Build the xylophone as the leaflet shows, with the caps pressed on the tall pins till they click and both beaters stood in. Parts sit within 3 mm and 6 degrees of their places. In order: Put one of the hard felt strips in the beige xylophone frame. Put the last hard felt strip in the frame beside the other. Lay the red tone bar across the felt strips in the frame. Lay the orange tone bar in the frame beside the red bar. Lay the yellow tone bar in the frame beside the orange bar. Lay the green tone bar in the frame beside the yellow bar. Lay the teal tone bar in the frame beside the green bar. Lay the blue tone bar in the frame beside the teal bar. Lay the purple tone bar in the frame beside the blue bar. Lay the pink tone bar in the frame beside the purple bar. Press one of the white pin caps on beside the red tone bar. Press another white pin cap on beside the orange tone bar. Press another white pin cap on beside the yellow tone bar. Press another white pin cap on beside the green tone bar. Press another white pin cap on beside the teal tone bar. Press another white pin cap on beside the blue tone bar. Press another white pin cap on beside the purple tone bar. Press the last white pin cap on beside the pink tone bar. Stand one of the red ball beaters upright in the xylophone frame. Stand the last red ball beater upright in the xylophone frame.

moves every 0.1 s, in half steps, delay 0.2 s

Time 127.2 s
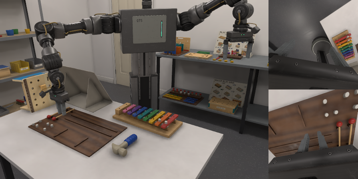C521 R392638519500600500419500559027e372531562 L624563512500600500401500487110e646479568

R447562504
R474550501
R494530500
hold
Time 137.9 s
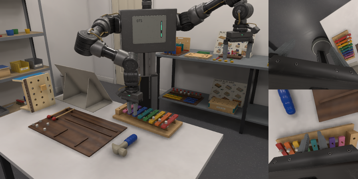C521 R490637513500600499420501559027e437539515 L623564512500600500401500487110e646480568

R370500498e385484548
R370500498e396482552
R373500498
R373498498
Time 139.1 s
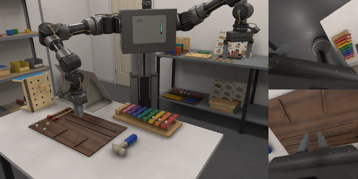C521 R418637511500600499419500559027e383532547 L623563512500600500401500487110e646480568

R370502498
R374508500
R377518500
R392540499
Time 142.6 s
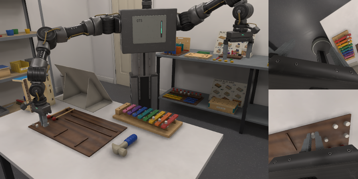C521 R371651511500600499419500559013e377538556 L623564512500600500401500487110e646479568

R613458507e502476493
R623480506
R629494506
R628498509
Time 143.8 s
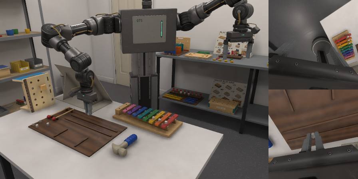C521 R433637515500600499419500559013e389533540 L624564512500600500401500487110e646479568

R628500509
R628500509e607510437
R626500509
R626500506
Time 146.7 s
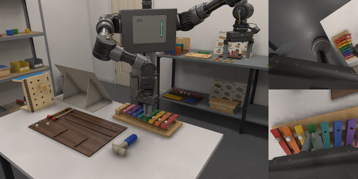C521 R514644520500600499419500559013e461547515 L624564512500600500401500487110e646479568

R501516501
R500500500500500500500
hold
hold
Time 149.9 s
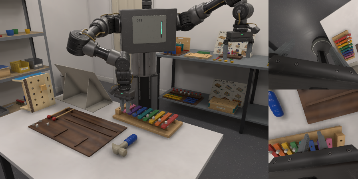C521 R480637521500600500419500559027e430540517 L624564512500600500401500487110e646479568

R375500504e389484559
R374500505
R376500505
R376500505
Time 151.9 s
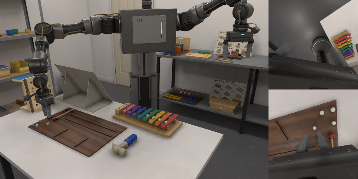C521 R370646526501600500419500559027e368533571 L624563512500600500401500487110e646480568

hold
hold
R500500500
hold
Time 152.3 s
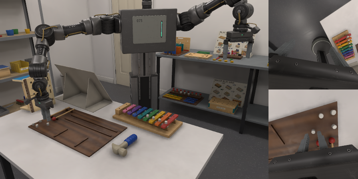C521 R369650526500600500419500559027e370536569 L624563512500600500401500487110e646480568

R500508500e503500492
R501514501e505502488
R503526500e508512485
R500534500e509520489
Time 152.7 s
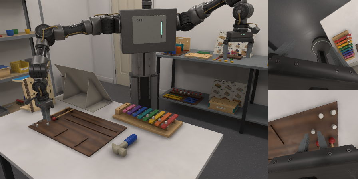C521 R369651526500600500419500559027e370536568 L624563512500600500401500487110e646479568

R500534500e509522489
R500524500e506518492
R500512500
hold
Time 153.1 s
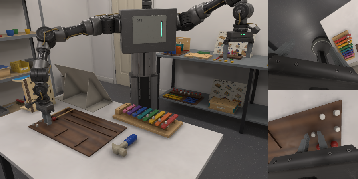C521 R369657526500600500419500559027e371539566 L624563512500600500401500487110e646479568

hold
R500500500500498500473
R500500500
hold
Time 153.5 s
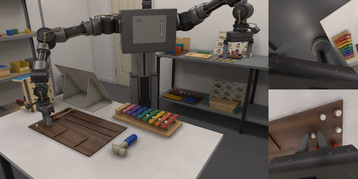C521 R369658526500600500419500559027e372540565 L624563512500600500401500487110e646479568

hold
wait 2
R500482500
R503462500
R511432501
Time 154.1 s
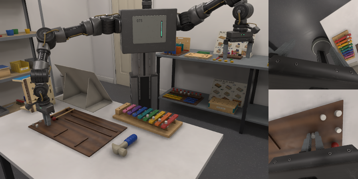C521 R369658526500600500419500558013e372540565 L624563512500600500401500487110e646479568

R525414501
R557412501
R584428501
R605454501
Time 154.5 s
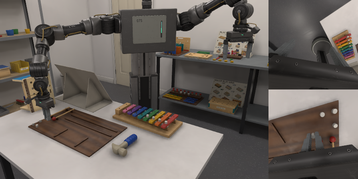C521 R371647525500600499419500558013e369535571 L623563512500600500401500487110e646479568

R618476500
R625492499
R623500500e526504442
R623500500e534504433
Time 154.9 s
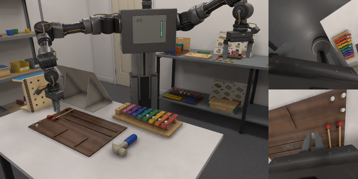C521 R389637526500600499419500558013e368532571 L624563512500600500401500487110e646479568

R623500500
R625500502
R623500503
R623500500500502500500
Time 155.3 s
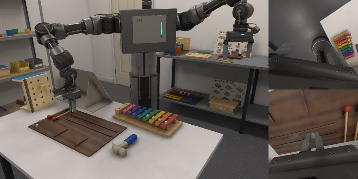C521 R412637526500600500419500559013e374533559 L624563512500600500401500487110e646479568

R623500500e573512411
R623500500
R620498500
R623500500
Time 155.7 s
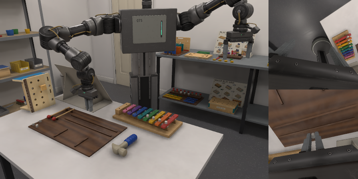C521 R432637526500600500419500559013e386537544 L624563512500600500401500487110e646479568

R623500500
R622500502
R623500500e620508436
R623500500e622508445
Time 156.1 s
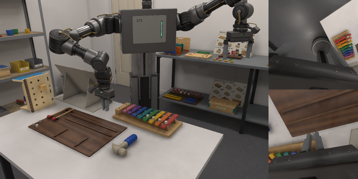C521 R458637526500600500419500559013e404540529 L624563512500600500401500487110e646479568

R623500500e623510455
R623500500e621512465
R620502503e626500471
R609506502e619488477
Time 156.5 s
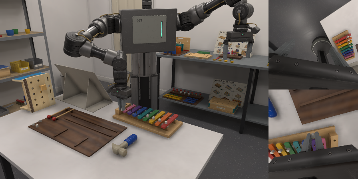C521 R481637526499600500419500559013e427542518 L624564512500600500401500487110e646479568

R595512501e601496488
R564520500e567510497
R534522499
R511518501
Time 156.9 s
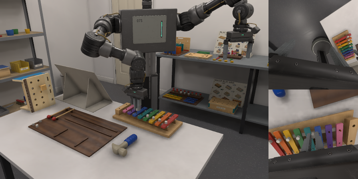C521 R500638526499600500419500559013e450542514 L624564512500600500401500487110e646480568

hold
hold
hold
hold
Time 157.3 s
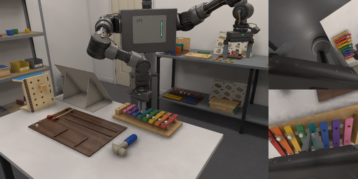C521 R507641526500600500419500559013e455544514 L624563512500600500401500487110e646479568

R499500499
hold
R497502497
R499506499
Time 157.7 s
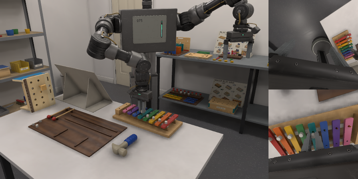C521 R507641526500600500419500559013e454544514 L624564512500600500401500487110e646479568

R500510500
R500512500
R500512500
R500512500
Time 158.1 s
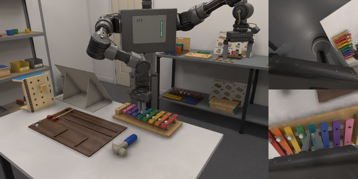C521 R506642526500600500419500559013e454545514 L624563512500600500401500487110e646479568

R500512500
R500512500
R500510500
R500514500
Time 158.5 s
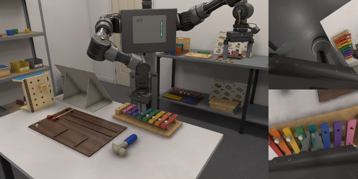C521 R506645526500600500419500559013e455547514 L624563512500600500401500487110e646479568

R500516500
R500500500
hold
hold
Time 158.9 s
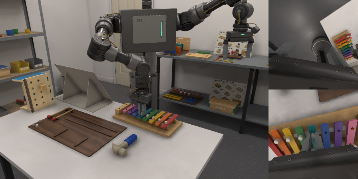C521 R506645526500600500419500559013e455547515 L624563512500600500401500487110e646479568

hold
hold
hold
R501498501
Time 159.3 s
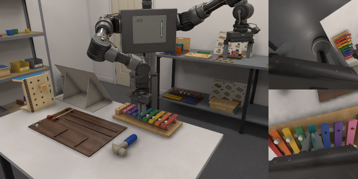C521 R506645526500600500419500559013e454547515 L624564512500600500401500487110e646480568

hold
hold
R501496501
hold
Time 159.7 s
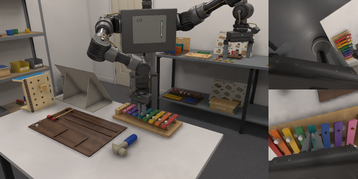C521 R506645526500600500419500559013e455547515 L624564512500600500401500487110e646479568

hold
R500500500
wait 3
R500500500500500500511
hold
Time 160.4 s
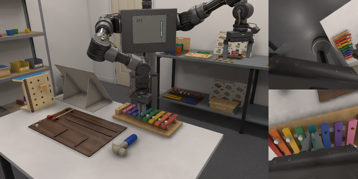C521 R506645526500600500419500559013e454547515 L624563512500600500401500487110e646479568

hold
hold
R499492501
R496474501
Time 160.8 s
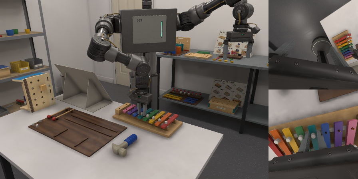C521 R507645526500600500419500559024e454547515 L624564512500600500401500487110e646479568

R480460502
R443460499
R407472497500500500503
R381484496
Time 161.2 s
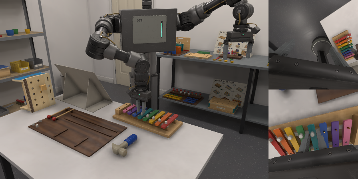C521 R504640526500600500419500559024e453544514 L624564512500600500401500487110e646479568

R371494497
R371500497e371482532
R371500497
R371500497
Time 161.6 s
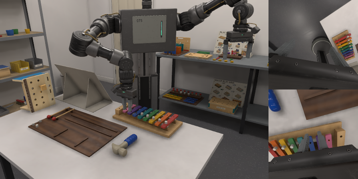C521 R483637525500600499419500559027e433541516 L623563512500600500401500487110e646479568

R373500498
R371500497
R371500497e389480574
R368500497e399478579
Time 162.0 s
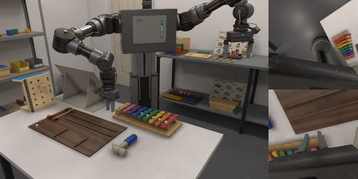C521 R459637524500600500419500559027e409538525 L624564512500600500401500487110e646480568

R371500497
R374498497
R371500497
R368500497
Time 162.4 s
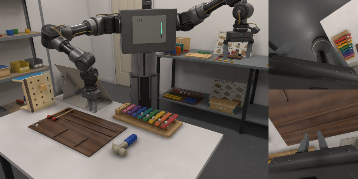C521 R438637524500600500419500559027e389534540 L624563512500600500401500487110e646480568

R371500497
R371498497
R371498497e464486562
R371500497
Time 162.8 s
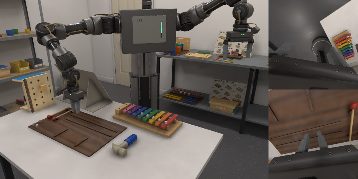C521 R410637523500600500419500559027e376532556 L623563512500600500401500487110e646480568

R374500497
R371500497
R371502497
R371508497
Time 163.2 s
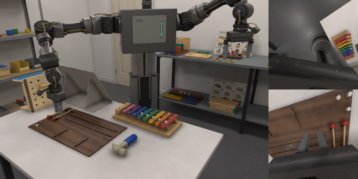C521 R386637522500600500419500559027e370530567 L624563512500600500401500487110e646480568

R381522496
R397544495
R422560497
R456560499
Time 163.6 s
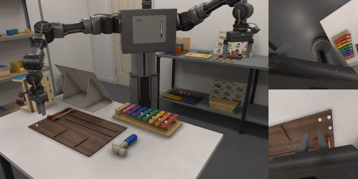C521 R363640522500600500419500559027e368531571 L624563512500600500401500487110e646480568

R483546499
R500524500
R501508501
hold
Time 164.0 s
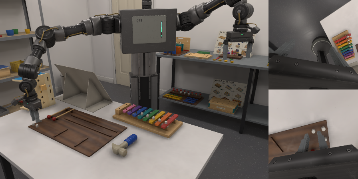C521 R355650521500600500419500559027e372537565 L623563512500600500401500487110e646480568

hold
R500508500
R500518500
R500528500
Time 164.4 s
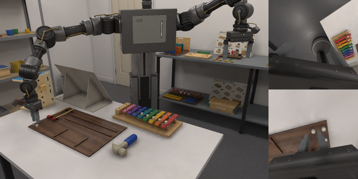C521 R355650521500600500419500559027e372538565 L624563512500600500401500487110e646480568

R500534500
R500530500
R500522500
R500512500500500500500
